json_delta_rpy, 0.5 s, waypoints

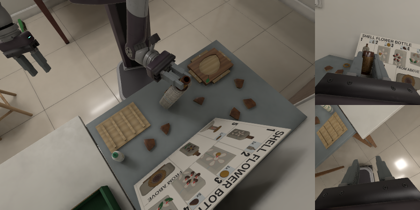R 348 -354 177, 42 15 -89, 0 -99 -16, 44. L 525 130 219, 81 58 11, 58 -81 0, 28. Base. Camera 780 1 675, -39 6 -92, 20 98 -2

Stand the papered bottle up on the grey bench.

{"right": {"position": {"x": -0.1, "y": 0.0, "z": -0.2}, "rotation": {"roll": 0.1, "pitch": 0.0, "yaw": 0.0}}, "left": {"position": {"x": -5.6, "y": -14.1, "z": 1.2}, "rotation": {"roll": 8.6, "pitch": -12.3, "yaw": 3.6}, "grip": 0.20}, "base": {"forward": 0.1, "left": -0.1, "turn_left": 0.0}}
